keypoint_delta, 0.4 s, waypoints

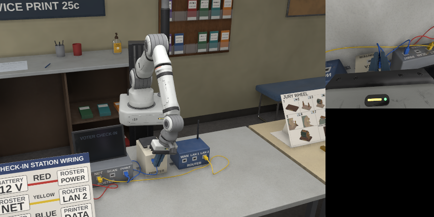R -22 811 1249, -32 94 9, -88 -25 -40, 5. Base. Camera 920, 0 40 92, 100 -1 0

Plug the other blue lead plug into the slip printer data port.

R509530505502499503510503507 B500500500
